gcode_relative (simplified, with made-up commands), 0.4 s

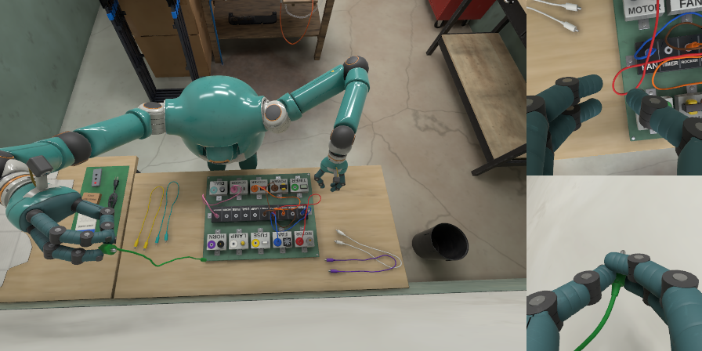R 581 -64 1579, 49 87 0, 61 -35 71, 0, tips 0 -7 144, 12 0 144, -12 15 148. L 326 421 1063, 33 -1 -94, -17 -98 -5, 20, tips 0 19 146, 12 -18 147, -12 -18 147. Base. Camera 639 172 1951, -38 1 -93, 3 100 -1

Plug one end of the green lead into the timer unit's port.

T2 G91 G1 X0.0 Y0.0 Z0.0 A0.0 B0.0 C0.0 S19.8
